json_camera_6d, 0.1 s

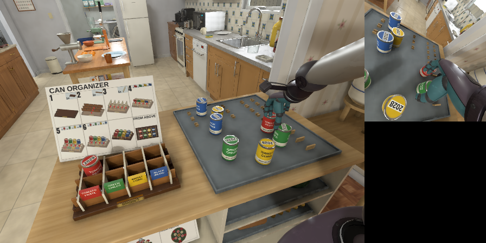R 331 -7 663, 5 83 56, 7 -57 82, 68, tips 15 5 124, 24 88 126, 6 89 126, -10 40 66, -22 39 59. Base. Camera 528, -5 -82 -57
{"arm": {"position": [0.331, -0.007, 0.663], "rotation": [-0.996, -0.003, 0.084, 0.071, -0.565, 0.822], "gripper": 0.068, "thumb": [0.015, 0.005, 0.124], "index": [0.024, 0.088, 0.126], "middle": [0.006, 0.089, 0.126], "ring": [-0.010, 0.040, 0.066], "little": [-0.022, 0.039, 0.059]}, "base": [0.000, 0.000, 0.000]}

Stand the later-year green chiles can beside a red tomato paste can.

{"arm": {"position": [0.384, -0.012, 0.673], "rotation": [-0.994, -0.016, 0.105, 0.095, -0.571, 0.816], "gripper": 0.069, "thumb": [0.015, 0.005, 0.124], "index": [0.024, 0.089, 0.126], "middle": [0.006, 0.089, 0.126], "ring": [-0.010, 0.040, 0.066], "little": [-0.021, 0.039, 0.058]}, "base": [0.000, 0.000, 0.000]}
